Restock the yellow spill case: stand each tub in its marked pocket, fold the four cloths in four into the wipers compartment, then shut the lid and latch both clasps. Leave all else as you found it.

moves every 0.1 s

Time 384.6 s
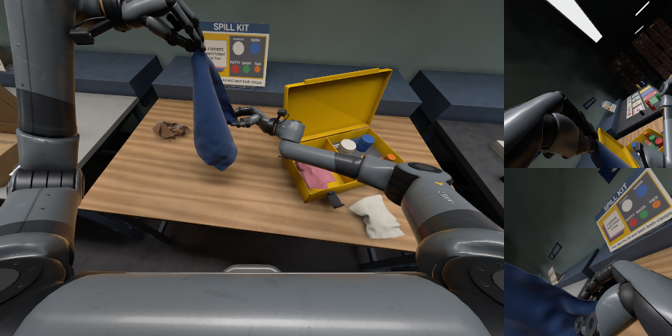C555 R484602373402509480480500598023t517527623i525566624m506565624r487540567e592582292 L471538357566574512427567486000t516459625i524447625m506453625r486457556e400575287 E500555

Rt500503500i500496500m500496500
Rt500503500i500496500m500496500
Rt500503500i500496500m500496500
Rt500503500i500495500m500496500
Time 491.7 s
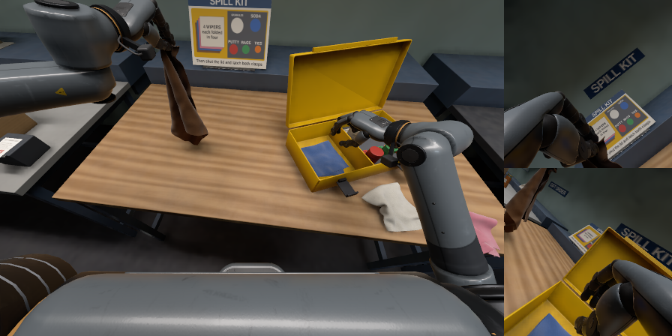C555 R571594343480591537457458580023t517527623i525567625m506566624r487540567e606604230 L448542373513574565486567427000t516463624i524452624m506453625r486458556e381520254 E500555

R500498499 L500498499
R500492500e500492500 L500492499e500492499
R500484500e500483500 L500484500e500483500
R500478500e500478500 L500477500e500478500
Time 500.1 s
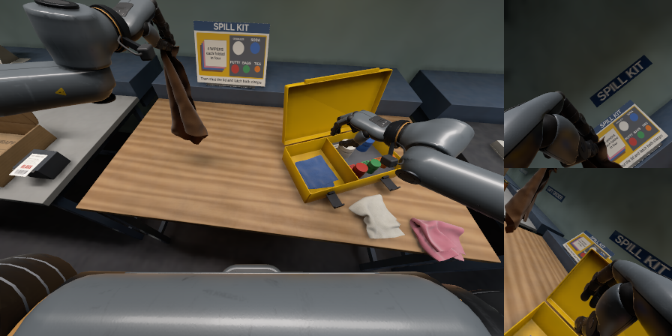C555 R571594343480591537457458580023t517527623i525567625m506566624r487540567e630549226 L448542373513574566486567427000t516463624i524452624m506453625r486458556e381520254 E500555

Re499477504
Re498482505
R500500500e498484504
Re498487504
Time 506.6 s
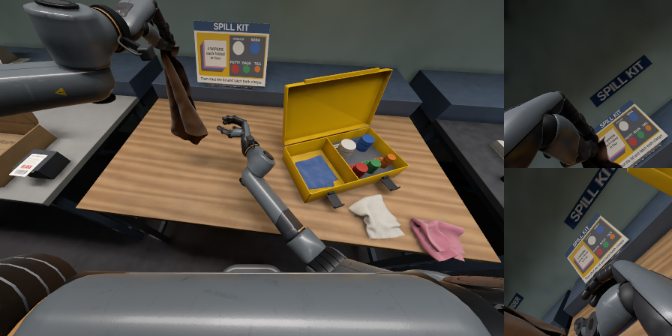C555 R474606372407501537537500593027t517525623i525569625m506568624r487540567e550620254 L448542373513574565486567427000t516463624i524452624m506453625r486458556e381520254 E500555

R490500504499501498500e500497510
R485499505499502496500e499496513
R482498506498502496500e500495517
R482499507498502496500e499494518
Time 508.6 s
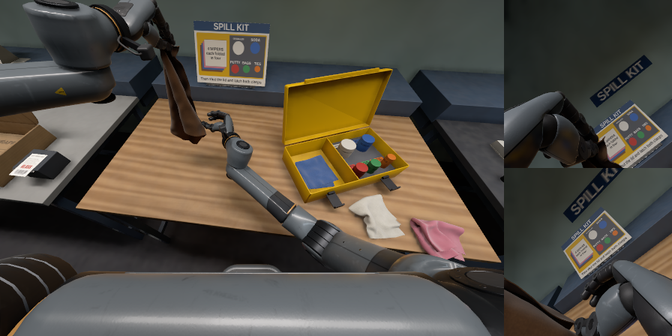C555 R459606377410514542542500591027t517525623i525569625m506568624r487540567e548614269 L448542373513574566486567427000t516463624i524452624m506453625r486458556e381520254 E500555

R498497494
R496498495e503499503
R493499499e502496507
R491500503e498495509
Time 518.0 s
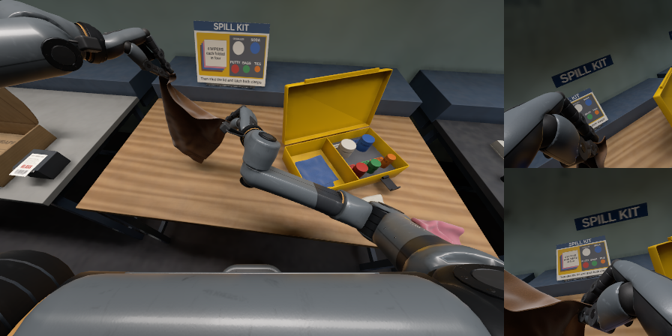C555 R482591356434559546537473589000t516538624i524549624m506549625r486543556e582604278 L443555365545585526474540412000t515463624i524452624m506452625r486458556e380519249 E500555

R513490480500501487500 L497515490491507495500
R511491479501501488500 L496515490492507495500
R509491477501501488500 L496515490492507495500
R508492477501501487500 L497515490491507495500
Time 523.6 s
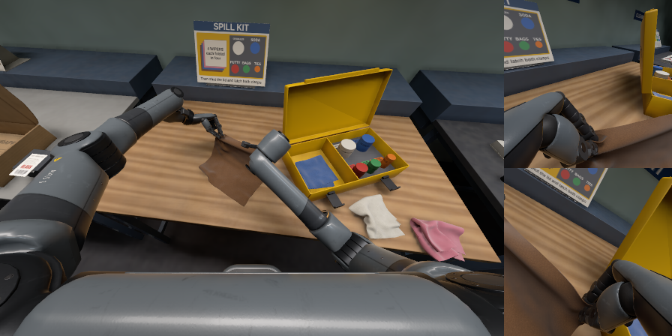C555 R518634354492600503534500594000t516539624i524549624m506548625r486543556e567617262 L464635388555576466448500415000t516463624i524451624m506452625r486458556e418569302 E500555

R501499500 L500499500
R501495500 L500495500
R500490499502499499500 L499490499
R499483498503499499500 L498483498
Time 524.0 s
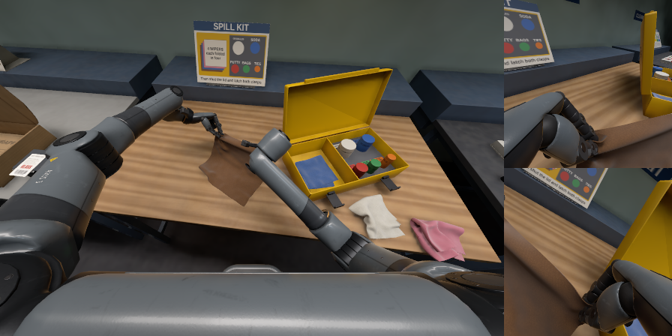C555 R518632354492600504533499594000t516539624i524549624m506548625r486543556e567617262 L464633387555576466448500415000t516463624i524451624m506452625r486458556e416568301 E500555

R499477497504499499500 L498477498500500499500
R498473497504499499500 L498473498e487485498
R498473497504499498500 L498473497499501499500e488483497
R498473496505498498500 L498472497
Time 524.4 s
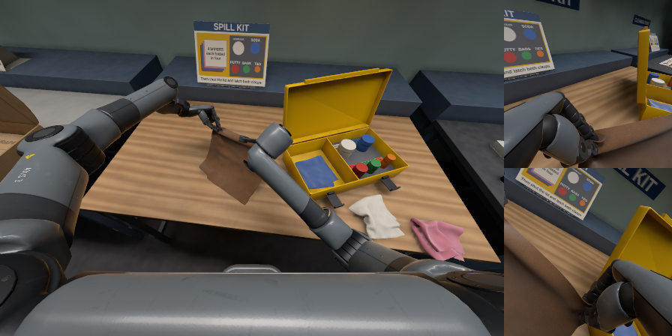C555 R518623353494599509532493594000t516539624i524549624m506548625r486543556e566616264 L464624387556576466448500415000t516463624i524451624m506452625r486458556e410562300 E500555

R499473496505498499500e504497507 L498472497499500499500
R498472496505498499500 L497471496500500498500
R498472495506498499500 L497471495
R497473494506497499500 L496472495500501498500
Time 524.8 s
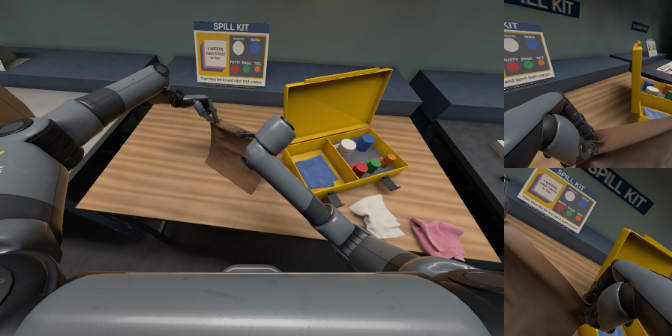C555 R517611352495598517529485594000t516539624i524549624m506548624r486543556e567615267 L463612385557574466448501415000t516463624i524451624m506452625r486458556e405557297 E500555

R497473493506497499500 L496472495500501497500
R497473493506497499500 L496472494501500497500
R497474493507497500500 L496473493501500497500e488487492
R497473493507497500500e503496506 L495472493501500497500
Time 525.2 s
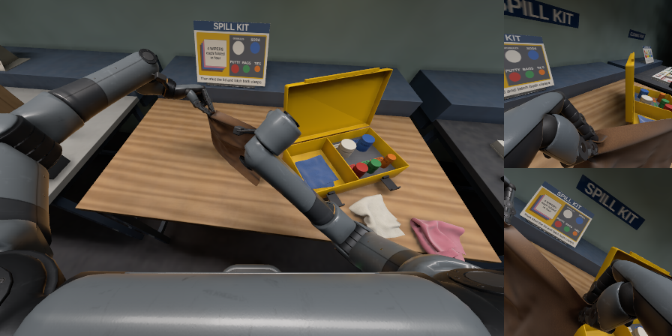C555 R515599349496596526525476594000t516538624i524549624m506548624r486543556e567614269 L461600383560573466448504415000t516463624i524452624m506452625r486458556e400552294 E500555

R497473493507497500500 L495472493501500497500
R496475494506497500500 L496474494501501497500
R497478494505497499500 L496478494500501497500
R498483495504498499500 L497482496
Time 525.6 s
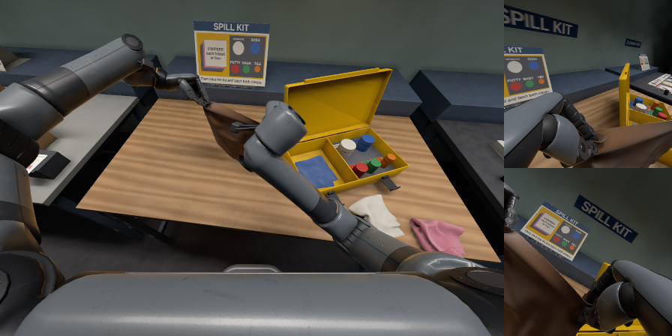C555 R514587347495593536520465592000t516538624i524549624m506548624r486543556e568612272 L460588380563570467448508415000t516463624i524452624m506452625r486458556e396548291 E500555

R498489497503499500500 L497488498500500499500
R499494498502499500500 L499494499
L500498499
hold
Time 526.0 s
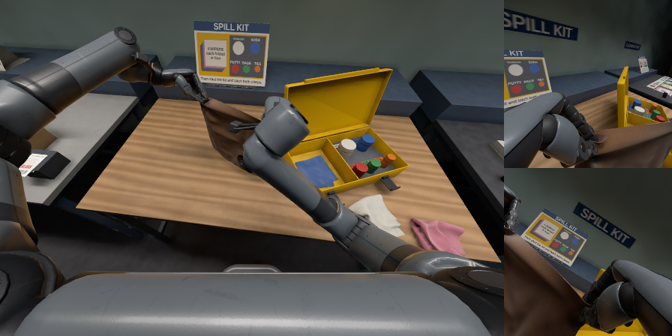C555 R513583346495592539519462591000t516538624i524549624m506548624r486543556e568612273 L459585380564570467448508415000t516463624i524452624m506452625r486458556e395547289 E500555

hold
hold
hold
hold
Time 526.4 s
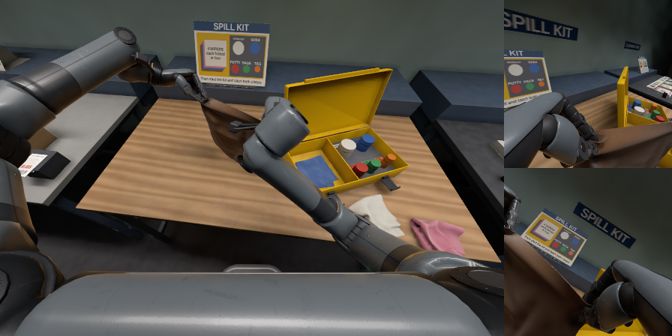C555 R513584346495592539519463591000t516538624i524549624m506548624r486543556e568612273 L459585379564569467448508415000t516463624i524452624m506452625r486458556e395547289 E500555

hold
hold
hold
hold
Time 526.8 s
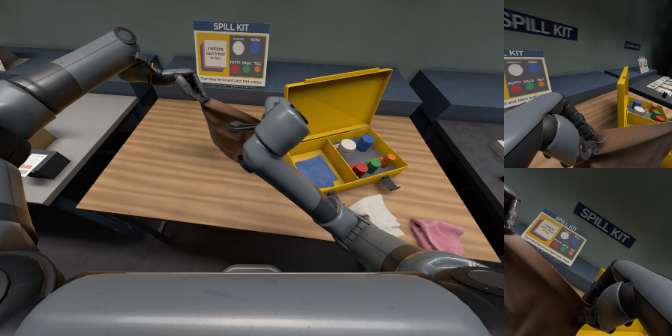C555 R513584346495592539519463591000t516538624i524549624m506548624r486543556e568612273 L459585379564569467448508415000t516463624i524452624m506452625r486458556e395547289 E500555

hold
hold
hold
hold
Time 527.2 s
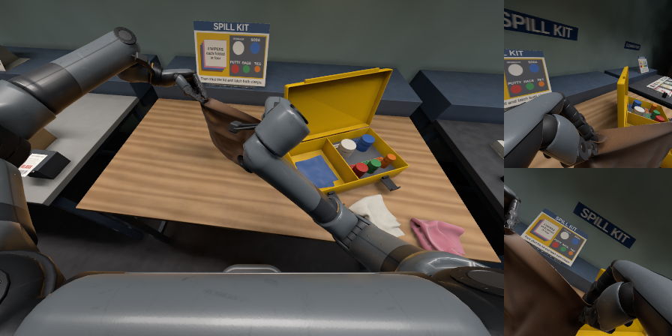C555 R513584346495592539519463591000t516538624i524549624m506548624r486543556e568612273 L459585379564569467448508415000t516463624i524452624m506452625r486458556e395547289 E500555

hold
hold
hold
hold
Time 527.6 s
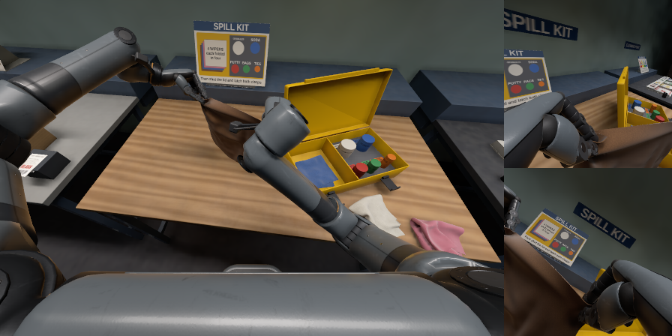C555 R513584346495592539519463591000t516538624i524549624m506548624r486543556e568612273 L459585379564569467448508415000t516463624i524452624m506452625r486458556e395547289 E500555

hold
hold
hold
hold
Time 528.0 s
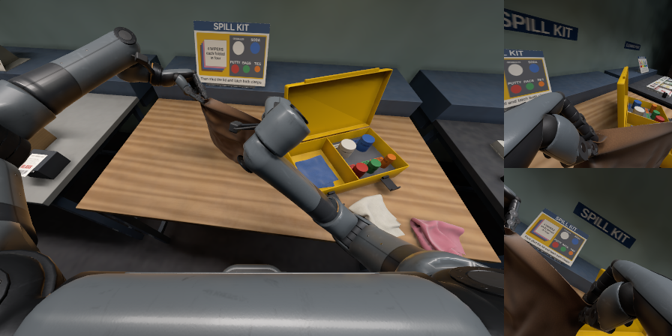C555 R513584346495592539519463591000t516538624i524549624m506548624r486543556e568612273 L459585379564569467448508415000t516463624i524452624m506452625r486458556e395547289 E500555

hold
hold
R500505499 L499504499501500499500
R498510497501499500500 L498510497502500499500
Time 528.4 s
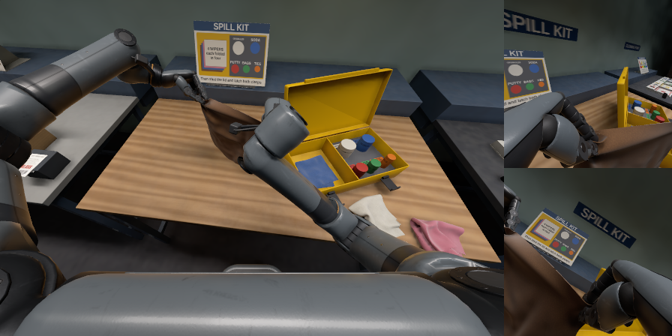C555 R513585345494592539519462591000t516538624i524549624m506548624r486543556e568612272 L459586379565569468448509415000t516463624i524452624m506452625r486458556e395548289 E500555

R497517494502498500500 L496517495503500498500
R496521491503497500500 L495520493504500498500
R494521488502497500500 L492521488503500498500
R491518484501498500500 L490518484503500498500
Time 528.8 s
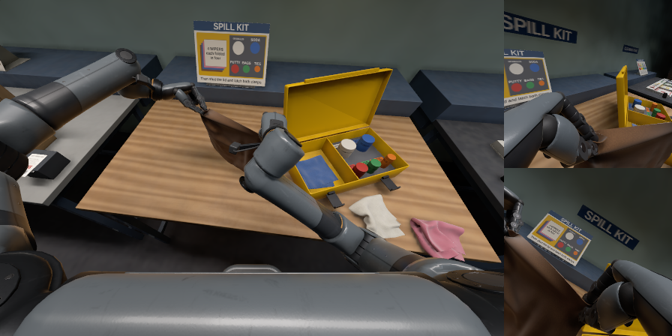C555 R511592342493591542515460590000t515538624i524549624m506548624r486543556e572615265 L457593376566569471448514416000t516463624i524452624m506452625r486458556e391552285 E500555

R489516481500498500500e506504487 L488516481503500498500e487511482
R488515481500498500500 L487515481503500498500e487511481
R489516481 L487516481503500499500e488511481
R490516481499499500500 L488516481502500499500e490511483
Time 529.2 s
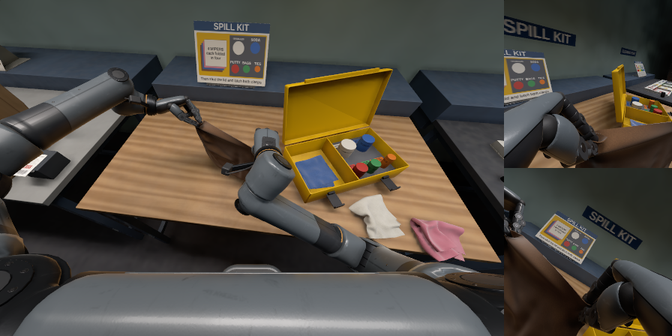C555 R505600333493591542513459590000t515538624i524549624m506548624r486543556e574617259 L451601367568569474449519416000t516463624i524452624m506452625r486458556e386556277 E500555

R490516482498499500500 L488516482502500499500e491510483
R489516483498499500500 L489516483e492510483
R489517483498499500500 L489517483501500499500e493511483
R490518483497500500500 L489518483e494509484
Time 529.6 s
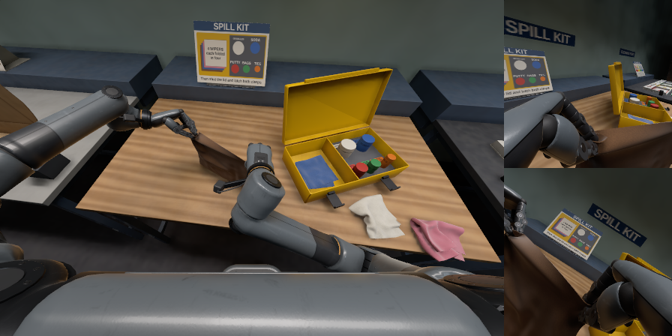C555 R501608326492592539512462592000t515538624i524549624m506548624r486543556e574618254 L447609359569568476449522417000t516463624i524452624m506452625r486458556e382561269 E500555

R490518483497500500500 L489518483501501500500e495509485
R490517483497499500500 L489518483e495510483
R490518483497499500500 L489518483501500500500
R490518483497500500500 L488518483
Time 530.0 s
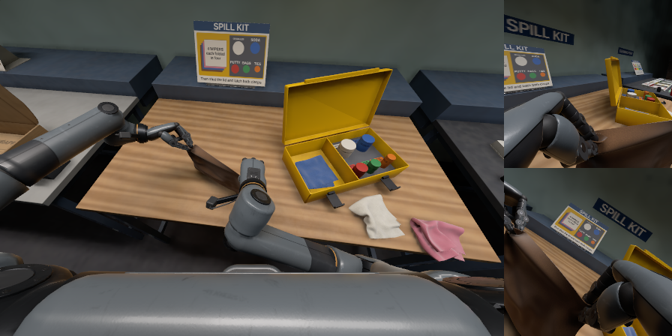C555 R496616318492593535512466593000t515538624i524549624m506548625r486543556e573619250 L442617352569569477449523417000t516463624i524452624m506452625r486458556e380564263 E500555

R490517483497500500500 L489517483501500500500e496507485
R490517483497500500500 L489517484501500500500e497510484
R490518483497500500500 L489518484501500500500e498509485
R490518483497500500500 L489518484501500500500e499511485
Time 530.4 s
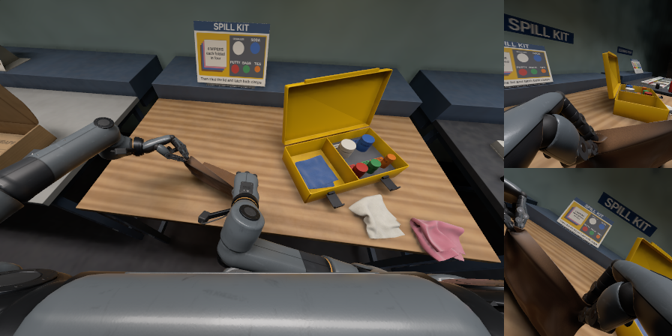C555 R492624311492595531512470595000t515538624i524549624m506548625r486543556e571621246 L437625345569569478449524417000t516463624i524452624m506452625r486458556e378568256 E500555

R490518483497499500500 L489518483501500500500e499511484
R490518483497499500500 L489518483501500500500
R490517484497500500500 L490517484501500500500
R491516485497500500500 L490516485501500500500e500508488
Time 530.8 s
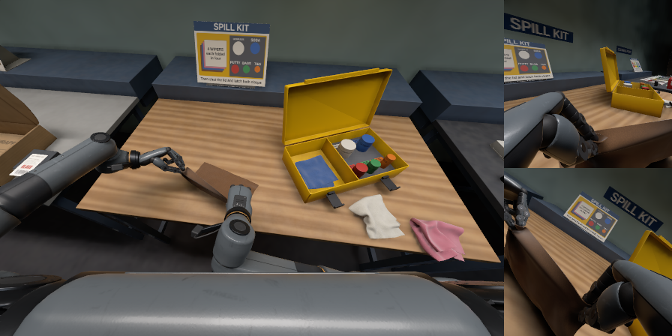C555 R487631304492596527512474596000t515539624i524549624m506548625r486543556e570621242 L433632337569569479449525417000t516463624i524452624m506452625r486458556e378571250 E500555

R493513488 L492513489e501510489
R495509492498500500500 L494509492e501509492
R498504496 L497504497
hold
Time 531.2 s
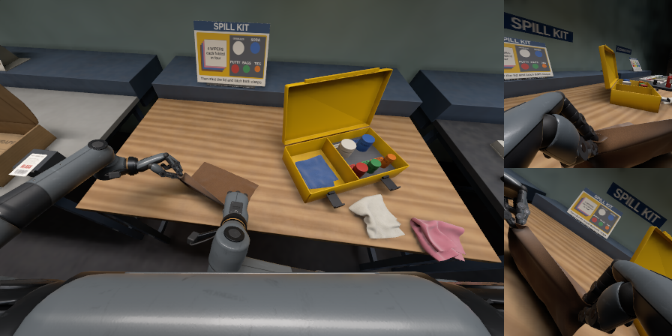C555 R485634301493597525512476596000t515539624i524549624m506548625r486543556e568622240 L431635334569569479449526418000t516463624i524452624m506452625r486458556e378574246 E500555

hold
hold
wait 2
R503499505499500500500 L501499504500500501500
R506498511496500500500 L504499508498500503500
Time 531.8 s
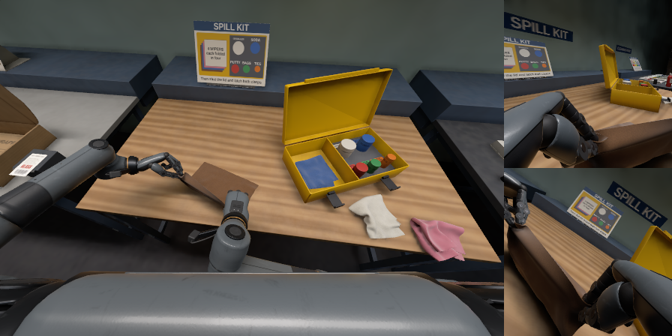C555 R486634302493597523512478597000t515539624i524549624m506548625r486543556e568622240 L432635335568570479449525417000t516463624i524452624m506452625r486458556e378574246 E500555

R509497517494500500500 L507498513496500504500
R511497522492500500500e499498509 L508498517495500505500
R513498525491501501500e497498511 L509498519494500506500
R513499526490501501500e496499511 L509499519494499507500
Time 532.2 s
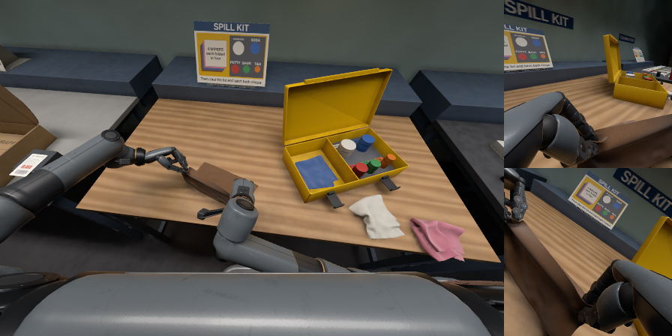C555 R490634311492599511513490599000t515539624i524549624m506548625r486543556e567622243 L435635342563573473448514416000t516463624i524452624m506452625r486458556e379573253 E500555

R513503525490501500500 L509503519494499507500
R513506524491501501500 L509506518494500507500
R513510524491502501500e503497515 L509509517494500506500
R512513523491502501500e508495521 L508512517494500506500
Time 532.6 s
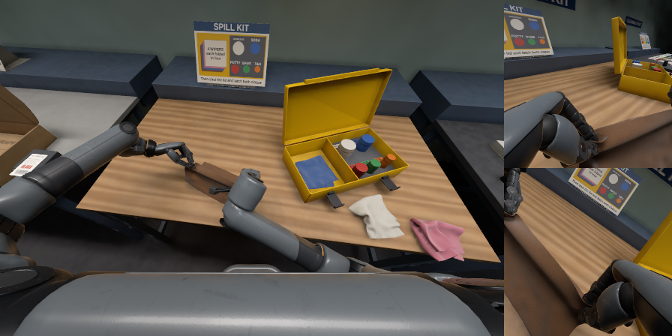C555 R495638320491600497515504599000t515539624i524549624m506549625r486543556e566621248 L439639349557575466447501415000t516463624i524451624m506452625r486458556e383574263 E500555

R512516523492502501500e506496517 L508514516494500506500
R511517522492501502500 L508515516494499507500
R510518519492501501500 L507517515494498506500
R509519515493502501500 L506518513494498505500
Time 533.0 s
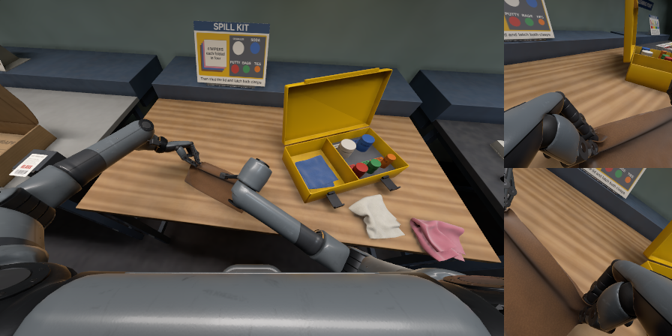C555 R499645328489598486517516597000t516539624i524549624m506549625r486543556e566620254 L442646356551576459449488415000t516463624i524451624m506452625r486458556e389577272 E500555

R508517513495502501500 L505517510494498505500
R506515511496501501500 L504515509495498504500
R505514509497500501500 L503514508496498503500
R505513508497501501500 L503513507496498503500
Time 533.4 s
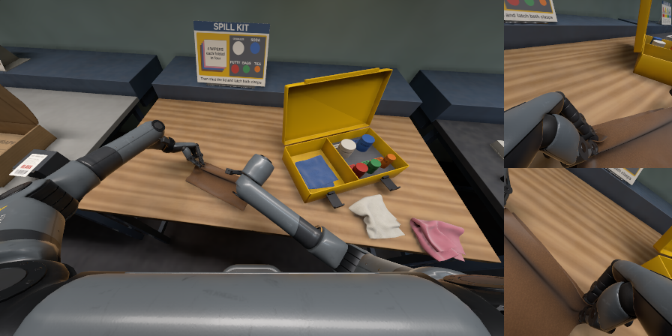C555 R501652332487597480518522596000t516539624i524549624m506549625r486543556e566619255 L444652359549575455452479415000t516463624i524451624m506452625r486458556e395580278 E500555

R506513508497501501500 L503512506496498503500
R505513508497501501500 L504512506497499503500
R505512507497501500500 L503511506497499502500
R504509506498501500500 L502508505498499502500
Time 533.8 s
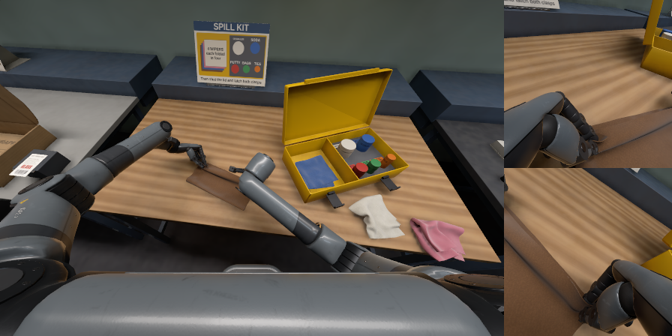C555 R503658335487596475520527594000t516539624i524549624m506549625r486543556e565619257 L445657362547574452455473415000t516463624i524451624m506452625r486458556e400582283 E500555

R503505504 L501504502499499501500
hold
hold
hold
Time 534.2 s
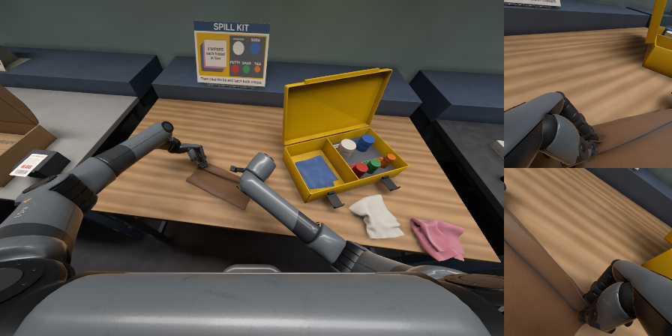C555 R503658336486596475520527594000t516539624i524549624m506549625r486543556e565619257 L445658362547574452456473415000t516463624i524451624m506452625r486458556e401582284 E500555

Rt503519493i499490496 L500500501t502480493
R501499501t502512495i500497498m500498497r500499503 L501500502t502488496i500503499m500502497r500500502
R501499502t502497499i501510501m500510500r500499505 L501499503t501501499i501490501m500489499r500502506
R501499502t501487500i502517501m500518500r500497507 L501499502t500511499i502483501m500481499r500501507
